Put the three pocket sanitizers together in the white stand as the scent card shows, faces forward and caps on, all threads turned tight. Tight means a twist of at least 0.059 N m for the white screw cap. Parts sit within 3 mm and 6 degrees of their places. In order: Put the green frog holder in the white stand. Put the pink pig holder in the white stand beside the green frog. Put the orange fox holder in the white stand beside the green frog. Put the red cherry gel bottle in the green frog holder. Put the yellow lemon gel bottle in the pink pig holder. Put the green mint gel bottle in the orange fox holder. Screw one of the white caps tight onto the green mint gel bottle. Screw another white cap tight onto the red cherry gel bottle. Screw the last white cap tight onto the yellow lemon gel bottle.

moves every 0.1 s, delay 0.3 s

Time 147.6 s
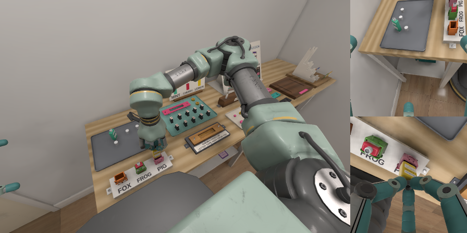C547 R481611316500600500587500549006t500488646i509505647m490506646e542541349 L384592283552557563584479450142t500582647i571459647m429459647e364571178

R502501498502498498500
R502503498
R502505499501498499500
R502506499
R501506499
R501506499i487491492
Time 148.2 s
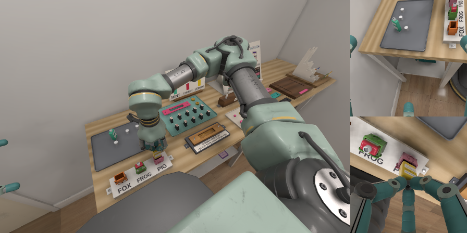C547 R481612315501600501586498551006t500488646i509505647m490506646e540541349 L384592283552557563584479450142t500582647i571459647m429459647e364571178

R501506500
R501506500
R501506500
R501506499
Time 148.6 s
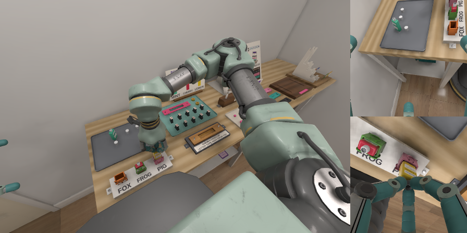C547 R481614315502600501586498552006t500488646i509505647m490506646e539542349 L384592283552557563584479450142t500582647i571459647m429459647e364571178

R502506499
R502505499
R502505500
R501506500
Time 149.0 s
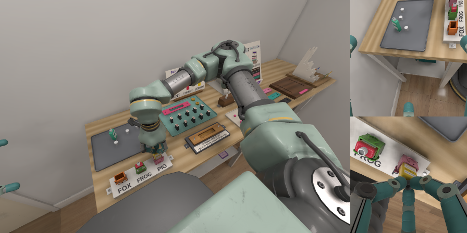C547 R481617315502600501586498552006t500488646i509505647m490506646e539544349 L384592283552557563584479450142t500582647i571459647m429459647e364571178

R501506500
R501506499
R501506499
R501506499
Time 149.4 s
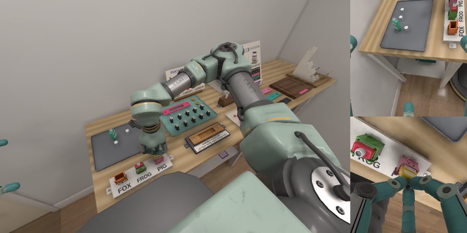C547 R481619315502600501586498552006t500488646i509505647m490506646e539546350 L384592283552557563584479450142t500582647i571459647m429459647e364571178

R501506500
R502506500
R502506500
R502506499
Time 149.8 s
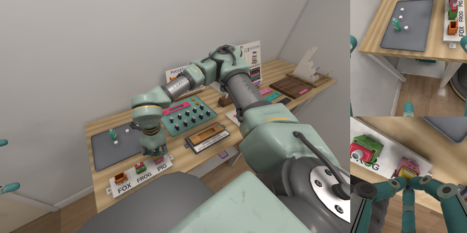C547 R481622315502600501586498552006t500488646i509505647m490506646e539547350 L384592283552557563584479450142t500582647i571459647m429459647e364571178

R501505499
R501503499
R501501500
R501499500
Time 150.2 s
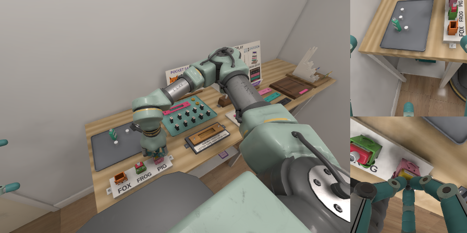C547 R481624315502600501586498552006t500488646i509505647m490506646e538549350 L384592283552557563584479450142t500582647i571459647m429459647e364571178

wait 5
Rt500507496i491493494m510494494
R500496500t500502499i497498498m503498498
R494489504500499500500t500499500i501501500m499500500
R485480509500496500500t500498500i502502500m498501500
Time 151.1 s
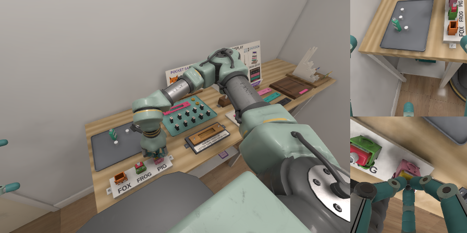C547 R481624315502600501586498552007t500488646i509505647m490506646e538549350 L384592283552557563584479450142t500582647i571459647m429459647e364571178

R468477518500487500500t500497500i503502500m497502500
R453479525499478500500t500496500i504502500m496503500
R442485532499469501500t500488500i512506500m489507499
R436490536499464501500t500490500i510506500m493505498
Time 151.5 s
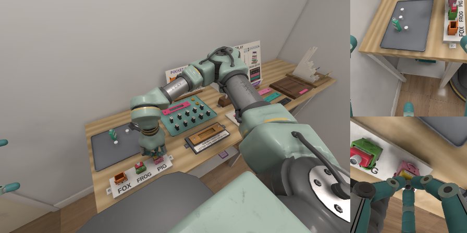C547 R478621317502600501584498554011t500486646i511507647m489506647e536545349 L384592283552557563584479450142t500582647i571459647m429459647e364571178

R436495536499462501500m493504500
R436497535500461501500m497501500
R436498535500461501500t500499500
R437499535500462501500
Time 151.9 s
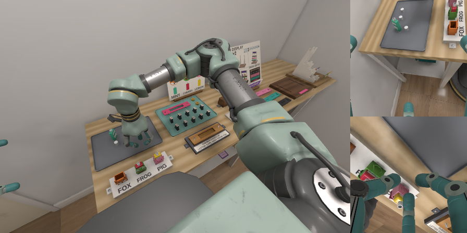C547 R458616328502600500561499579033t500475646i520512647m478513646e521540346 L384592284552557563584479450142t500582647i571459647m429459647e364571178

R440501534500467501500
R446504530500473502500
R459508523501482502500
R473510516501490501500
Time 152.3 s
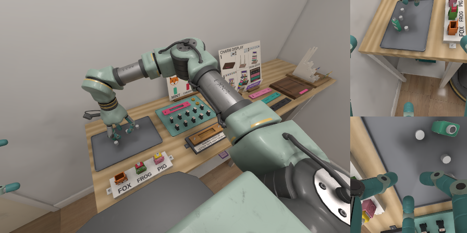C547 R437616340501600500521500598036t500474646i522513647m477513646e502541339 L384592283552557563584479450142t500582647i571459647m429459647e364571177

R486508509
hold
hold
hold
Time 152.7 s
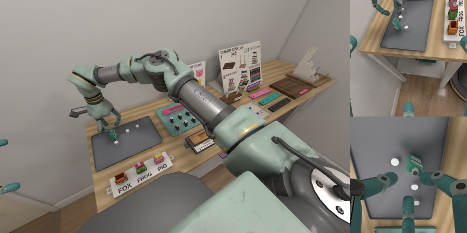C546 R422618350501600500499500600036t500474646i522513647m477513646e490545335 L384591285552557564584479450142t500582647i571459647m429459647e365570179

hold
R502506500t500504500i496498500m503498500
R502513500i495497500m504498500
R502517499t500505500
R502516499t500505500i495497500m504498500
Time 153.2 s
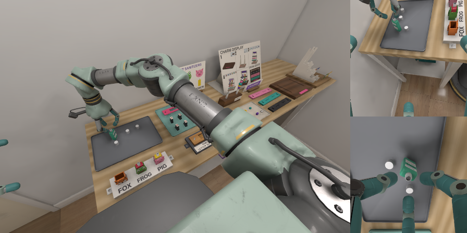C545 R423619350500600500499500600036t500474646i522513647m477513646e491547334 L386592285552557564584479451142t500582647i571459647m429459647e367571179

R502509499t500504500i495497500m504498500
R502504499t500504500i495497500m504498500
Rt500504500i495497500m504498500
Rt500504500i495497499m504498500
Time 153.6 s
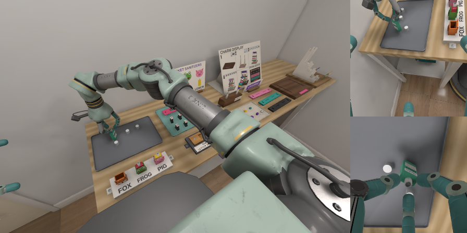C545 R423625350500600500499500600025t500480646i517510647m481511646e490551334 L386592285552557564584479451142t500582647i571459647m429459647e367571179

Rt500504500i495497499m504498500
Rt500504500i495497500m504498500
Rt500504500m504497500
R503496499t500505500i501500500m500499500
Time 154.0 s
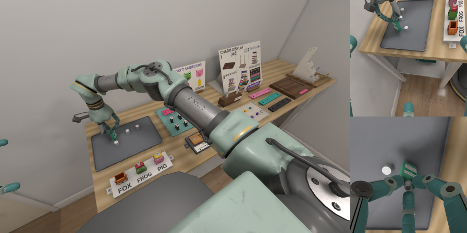C545 R423626350500600500499500600014t500485646i511507647m486508647e490551334 L386592285552557564584479450142t500582647i571459647m429459647e367571179

R504485495500502500500t500502499i496498498m504498498
R507471489500506500500t500505497i492495495m508495495
R514460472500518501500t500505496i490494494m510494494
R523458455500530501500t500508496i489494494m512493494
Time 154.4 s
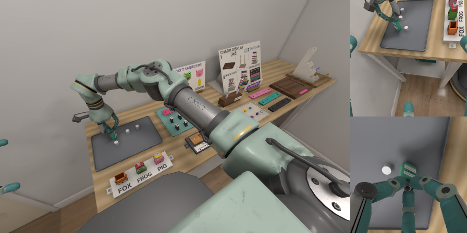C545 R423625350500600500499500600009t500488647i509506647m487508647e491550335 L386592285552557564584479451142t500582647i571459647m429459647e367571179

R531466440499539500500i490495495m511494495
R534475433499543500500t500509496i489495494m512494494e523483511
R535486429499545500500t500510495i488494493m513493493e518494509
R536493428500546500500t500511495i486493492m515492492
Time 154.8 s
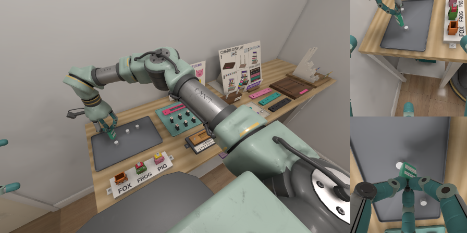C546 R426613340500600501521499598007t500488646i508504646m488507646e497538338 L384591285552557564584479450142t500582647i571459647m429459647e365570179

R535497429500543500500
R534499433499538500500t500510495
R527502445499527500500
R521506460499516500500
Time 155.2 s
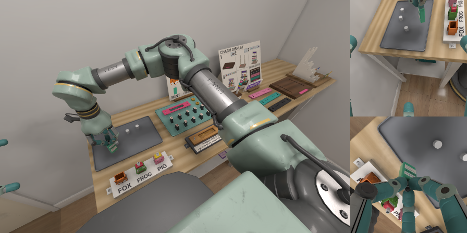C547 R439609312500600501572500570006t500489646i507504646m488507647e503537339 L384592284552557563584479450142t500582647i571459647m429459647e364571178

R513506477499507499500t500507497i491496495m510494495
R506503489
Rm511493494
hold
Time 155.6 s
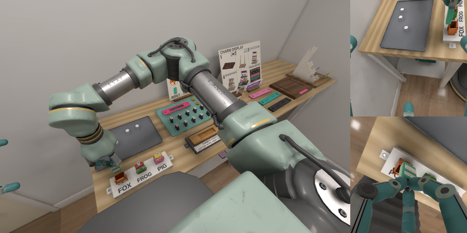C545 R447610300499600500586500552006t500489646i507504646m488507647e503539341 L386592285552557564584479450142t500582647i571459647m429459647e367571179

hold
hold
R501500500499498500500
R500501501499495499500
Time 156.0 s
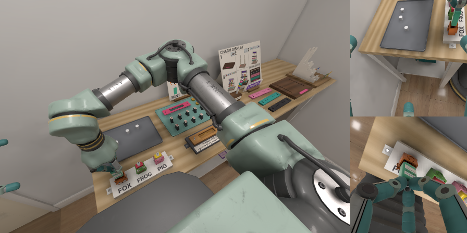C545 R448611298500600500586500551006t500489647i508504647m488507647e502540341 L386592285552557564584479451142t500582647i571459647m429459647e367571179

R500503501499495499500
R501504500
R502505499
R502506500
R502506500
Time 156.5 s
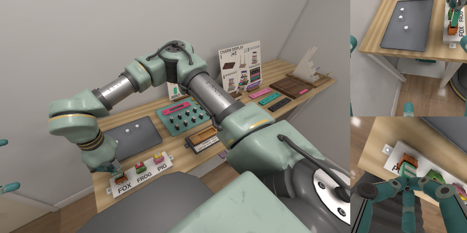C545 R448612298501600499584500555006t500489647i508504647m488507647e502540341 L386592285552557564584479451142t500582647i571459647m429459647e367571179

R501506500
R501506500
R501506499
R501505499i490497495
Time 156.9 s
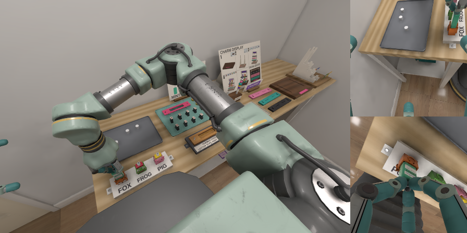C545 R448614298501600499584500555006t500489647i508504647m488507647e502542341 L386592285552557564584479451142t500582647i571459647m429459647e367571179

R502505499
R502505500
R502506500
R501506500
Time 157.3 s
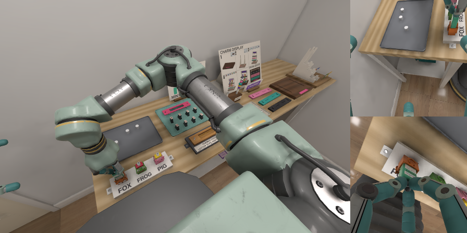C545 R448617298501600499584500555006t500489647i507505647m488507647e501543341 L386592285552557564584479451142t500582647i571459647m429459647e367571179

R501506500
R501506500
R502506499
R502506499
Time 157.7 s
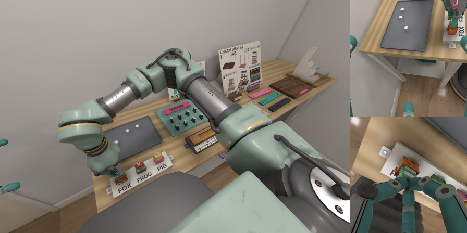C545 R448619298501600499584500555006t500489647i507505647m488507647e501545341 L386592285552557564584479451142t500582647i571459647m429459647e367571179

R501505499
R501505500
R501505500
R501506500
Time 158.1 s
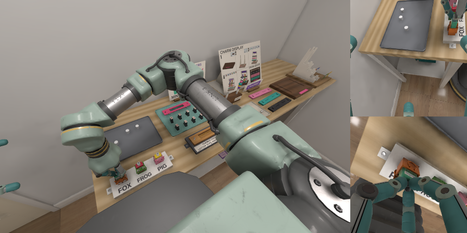C545 R448622298501600499584500555006t500489647i507505647m488507647e501547341 L386592285552557564584479451142t500582647i571459647m429459647e367571179

R501506500
hold
hold
R502499500t500508496
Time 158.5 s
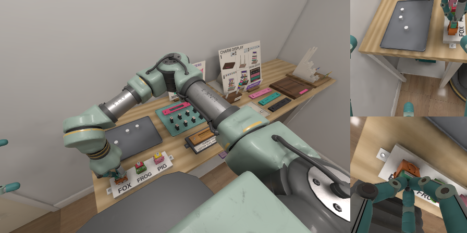C545 R448624298501600499584500555006t500489646i507505647m488507647e501548341 L386592285552557564584479451142t500582647i571459647m429459647e367571179

Ri489496494m512492493
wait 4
R502498499t500506497i492497496m509494495
R501496500t500502499i497499499m503498499
R498489506500499500500t500499500i501500500m499500500
R494481515500497500500t500498500i502501500m498501500
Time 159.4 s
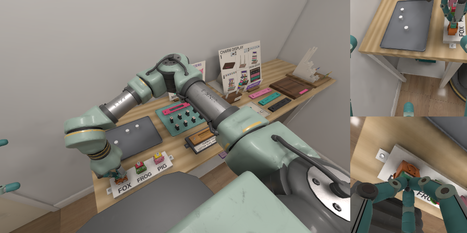C545 R448624298501600499584500555006t500489646i507505647m488507647e501548342 L386592285552557564584479451142t500582647i571459647m429459647e367571179

R487480532500493500500t500497500i503502500m497502500
R480484547500489501500t500496500i504502500m497502500
R475492559500485501500t500488500i512507500m491506500
R473498564501483501500t500484500i516509500m488507500
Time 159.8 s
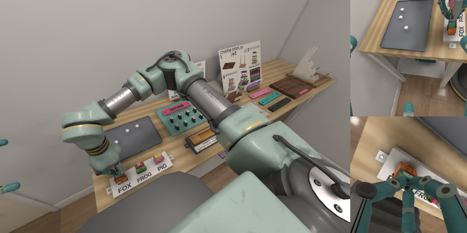C545 R445619305502600499581499559012t500486647i510506647m485508647e502545342 L386592285552557564584479451142t500582647i571459647m429459647e367571179

R472505565501482501500t500487500m491506500
R473512563501482501500
R477521555501484501500
R482528545501487501500
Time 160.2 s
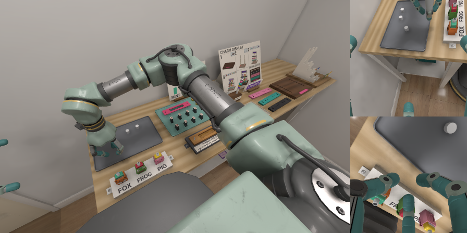C545 R436618323501600499570500571039t500472647i523513647m476514647e502543342 L386592285552557564584479451142t500582647i571459647m429459647e367571179

R488530529501491501500
R494527517
R498518506
R501508501501499501500
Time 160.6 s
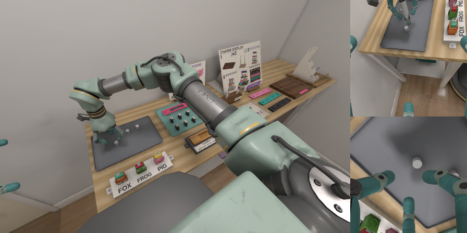C545 R429627340501600499558500582044t500470647i526515647m474515647e497549339 L386592285552557564584479451142t500582647i571459647m429459647e367571179

hold
hold
hold
R502508500t500505500i496497500m505497500
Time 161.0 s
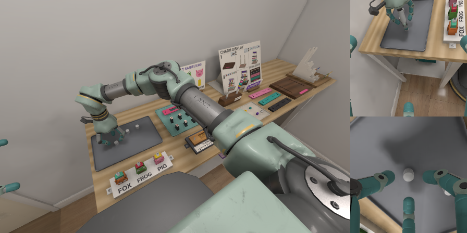C546 R426631341500600500556500583044t500470647i526515647m474515647e494552338 L384591285552557564584479450142t500582647i571459647m429459647e365570179

R502516500t500506500i495497500m506496500
R502522500
R501519500t500506500i495497500m506496499
R501512499t500506500i495497500m506496499
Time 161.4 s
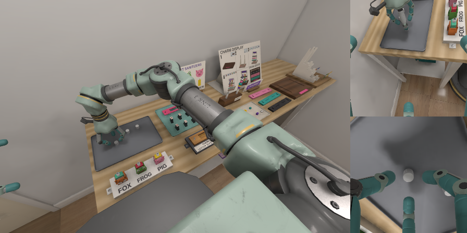C545 R428635342500600500556500583036t500474647i523513647m478513647e496554339 L386592285552557564584479451142t500582647i571459647m429459647e367571179

Rt500506500i495497500m506497500
Rt500506500i495497500m505497500
Rt500506500i494497500m505497500
Rt500506500i495497500m505497500
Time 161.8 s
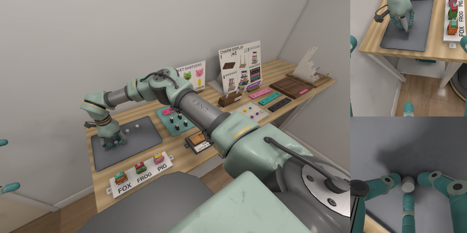C546 R426639341500600500556500583022t500481647i518510647m484509647e494557338 L384591285552557564584479450142t500582647i571459647m429459647e365570179

Rt500506500i494497500m505497500
Rt500503499i496498498m504498498
Rt500507496i490494494m510494494
Rt500512493i484490489m516490489
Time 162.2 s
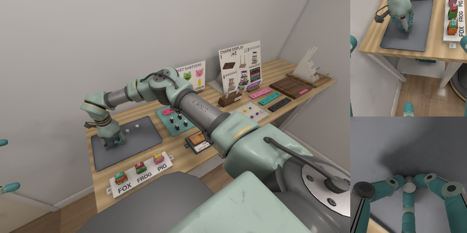C545 R428639341500600500556500583014t500486648i514508648m487507648e495558338 L386592285552557564584479451142t500582647i571459647m429459647e367571179

R502496499500499500500t500513492i483490489m517490489
R503483497500494500500t500513493
R504468494500485500500
R508456486500468500500
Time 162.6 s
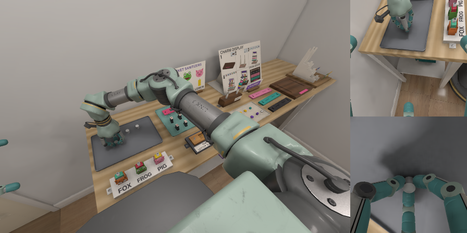C545 R428640341500600500556500583012t500486647i513507647m488506647e495558338 L386592285552557564584479451142t500582647i571459647m429459647e367571179

R512453477500451500500
R517459467500440500500
R519466460500435500500
R522476455500434500500
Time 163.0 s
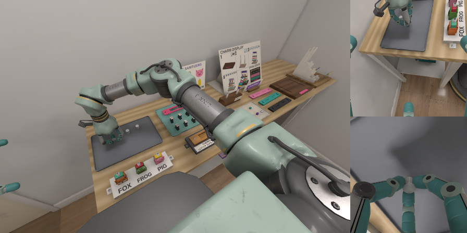C546 R428627338500600500528500596012t500486646i513507646m489506647e496547339 L384591285552557564584479450142t500582647i571459647m429459647e365570179

R522482453500433500500e506481500
R523489451499433499500e503486499
R524492451499434499500
R525495449500436499500
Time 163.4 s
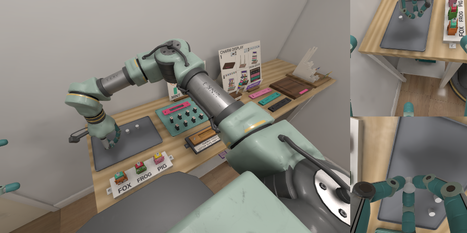C545 R436618324499600501454499589012t500486646i513507646m489506647e502538341 L386592285552557564584479450142t500582647i571459647m429459647e367571179

R525498449500441500500
R522502455500456500500
R517506465499473500500
R510506479
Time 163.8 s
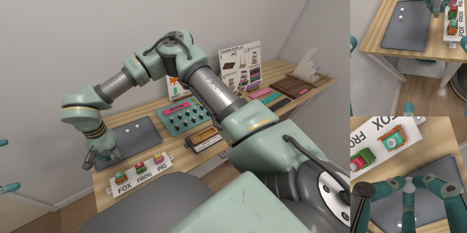C545 R444617307500600501406499533012t500486646i513507646m489506647e502533339 L386592285552557564584479450142t500582647i571459647m429459647e367571179

hold
hold
R502499499500500500500
hold
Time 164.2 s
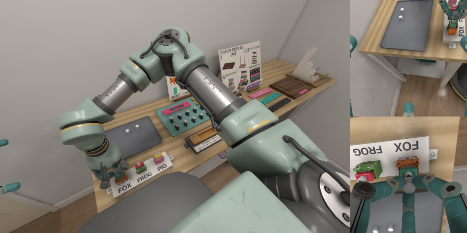C545 R448619298500600500400500510012t500486646i513507646m489506647e500533338 L386592285552557564584479450142t500582647i571459647m429459647e367571180

hold
R502499500
R502501501
R502503501
R502504500
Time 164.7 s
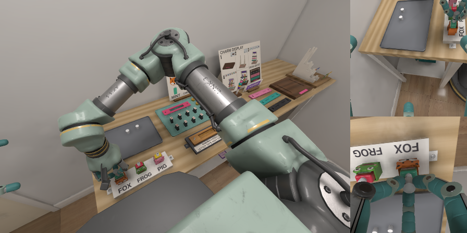C545 R448619298500600500400500510012t500486646i513507646m489506647e500533338 L386592285552557564584479450142t500582647i571459647m429459647e367571179

R501504500
R501504500
R501504500
R501504499
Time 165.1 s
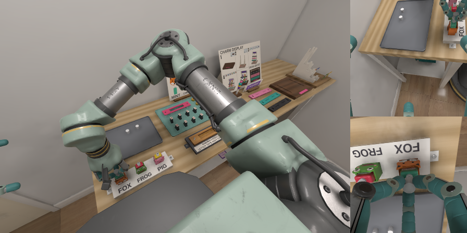C545 R448621298500600500400500510012t500486646i513507646m489506647e500534338 L386592285552557564584479451142t500582647i571459647m429459647e367571179

R501504499
hold
hold
R502500500
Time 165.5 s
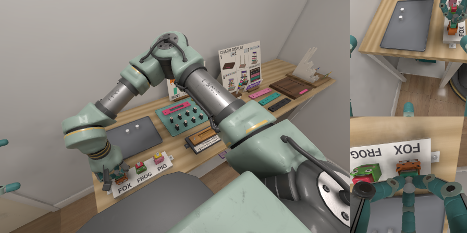C545 R448622298500600500400500510012t500486646i513507646m489506647e499535338 L386592285552557564584479451142t500582647i571459647m429459647e367571179

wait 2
R502500500500524500500
R502500499500547500500
R502500499500566500500
R502500499500572500500
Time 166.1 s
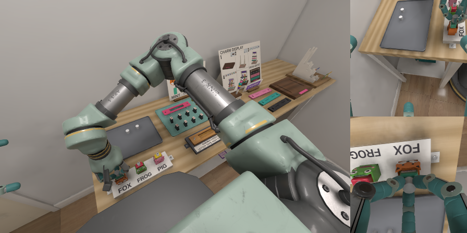C545 R448622298500600500401500510012t500486646i513507646m489506647e499536339 L386592285552557564584479451142t500582647i571459647m429459647e367571179

R502500499500574500500e504521506
R502500499500574500500
R502500499500574500500
R501500499500574500500
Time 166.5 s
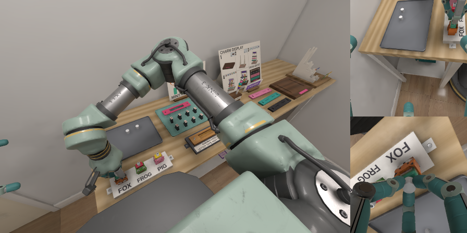C545 R448622298500600500440500580012t500486646i513507646m489507646e500540340 L386592285552557564584479450142t500582647i571459647m429459647e367571179

R501500499500574500500
R501500500500573500500i484492491
R501500500500573500500e503525503 Le500502502
R501500500500573500500
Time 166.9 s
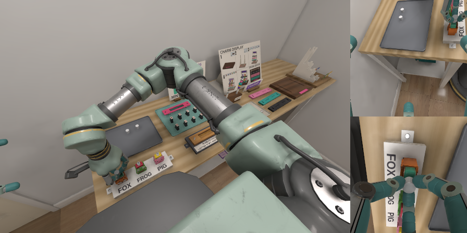C545 R448622298500600500511500599012t500486646i513507646m489507646e501547341 L386592285552557564584479451142t500582647i571459647m429459647e367571179

R501500500500574500500
R501500500501573500500
R501500500501573500500
R501500500501573500500
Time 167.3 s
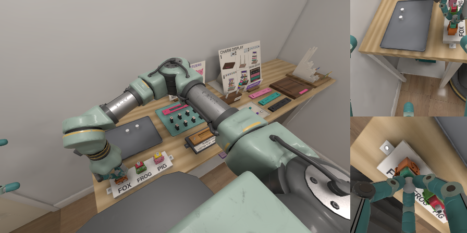C545 R448622298500600499587500549012t500486646i513507646m489507646e502554342 L386592285552557564584479451142t500582647i571459647m429459647e367571180

R501500500500574500500e503529499
R501500500500574500500
R501500500500573500500
R501500500501573500500
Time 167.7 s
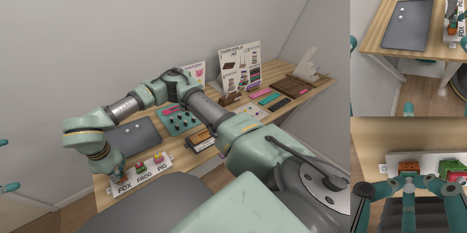C545 R448622298500600500597500477012t500486646i513507646m489507646e502562342 L386592285552557564584479451142t500582647i571459647m429459647e367571179

R501500500501573500500
R502500500500573500500e501529494
R502500500500572500500
R502500500500571500500
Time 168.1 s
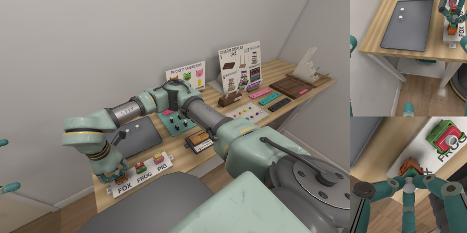C545 R448623298500600500547500411012t500486646i513507646m489507646e503571341 L386592285552557564584479451142t500582647i571459647m429459647e367571179

R502500500500570500500e499515495
R502500500500568500500e500509497
R502500500501551500500m516489489
R501500500500530500500
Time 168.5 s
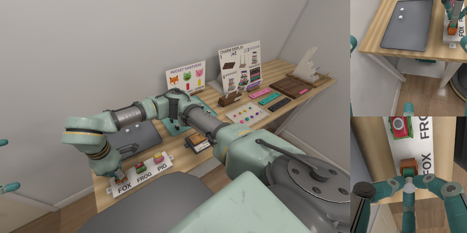C545 R448622298500600500466500406012t500486646i513507646m489507646e503579339 L386592285552557564584479451142t500582647i571459647m429459647e367571180

hold
hold
hold
R501500500501497500500t500511495i486493493m513491492
